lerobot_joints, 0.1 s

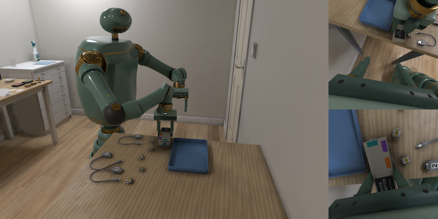R joints 62 35 -68 112 108 -140 16, 443 -182 37, 5 -20 -98, -97 -25 0, 52. L joints 61 33 -64 116 -138 79 -27, 451 7 101, 16 -60 -79, -97 -25 0, 72. Torso joints 285. Camera 787 -1128 559, -32 87 -36, 94 34 -1
{"right_j1.pos": 62.5, "right_j2.pos": 34.8, "right_j3.pos": -68.4, "right_j4.pos": 111.5, "right_j5.pos": 107.7, "right_j6.pos": -139.6, "right_j7.pos": 15.9, "right_grip.pos": 47, "left_j1.pos": 61.2, "left_j2.pos": 32.9, "left_j3.pos": -63.9, "left_j4.pos": 115.5, "left_j5.pos": -137.9, "left_j6.pos": 79.5, "left_j7.pos": -26.9, "left_grip.pos": 65, "t1.pos": 285.3}

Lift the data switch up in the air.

{"right_j1.pos": 60.7, "right_j2.pos": 34.1, "right_j3.pos": -68.6, "right_j4.pos": 110.6, "right_j5.pos": 104.6, "right_j6.pos": -138.8, "right_j7.pos": 14.9, "right_grip.pos": 38, "left_j1.pos": 61.2, "left_j2.pos": 32.9, "left_j3.pos": -63.9, "left_j4.pos": 115.6, "left_j5.pos": -137.9, "left_j6.pos": 79.5, "left_j7.pos": -26.8, "left_grip.pos": 65, "t1.pos": 285.4}
